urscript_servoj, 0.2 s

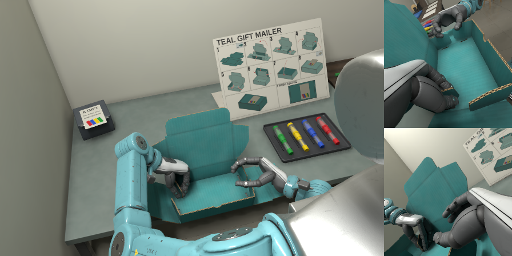R joints 17 14 -49 88 17 7 81, 451 85 921, 12 99 -7, 98 -11 16, 33, tips 16 22 125, 21 70 125, 4 70 126. L joints 44 31 -26 69 74 -91 -55, 485 251 867, -24 0 -97, -30 95 8, 0, tips 17 -38 125, 22 -51 125, 4 -51 123. Torso joints 343. Base. Camera -122 323 1666, 73 -15 -67, -27 -96 -7
servoj([0.3024, 0.2417, -0.8595, 1.5273, 0.3047, 0.1263, 1.4116]) # right
rq_move(167) # right
set_thumb([0.016, 0.022, 0.125]) # right
set_index([0.021, 0.070, 0.125]) # right
set_middle([0.004, 0.070, 0.126]) # right
servoj([0.7631, 0.5386, -0.4496, 1.2108, 1.2889, -1.5874, -0.9655]) # left
rq_move(255) # left
set_thumb([0.017, -0.038, 0.125]) # left
set_index([0.022, -0.051, 0.125]) # left
set_middle([0.004, -0.051, 0.123]) # left
set_torso([0.343])
set_base([0.000, 0.000, 0.0000])

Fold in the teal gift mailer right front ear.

servoj([0.3167, 0.2359, -0.8695, 1.4917, 0.3071, 0.1491, 1.4167]) # right
rq_move(187) # right
set_thumb([0.016, 0.028, 0.123]) # right
set_index([0.021, 0.065, 0.124]) # right
set_middle([0.004, 0.067, 0.125]) # right
servoj([0.7755, 0.5206, -0.4692, 1.1468, 1.2735, -1.5874, -0.9848]) # left
rq_move(253) # left
set_thumb([0.017, -0.058, 0.117]) # left
set_index([0.020, -0.039, 0.121]) # left
set_middle([0.004, -0.048, 0.123]) # left
set_base([0.000, 0.000, -0.0003])
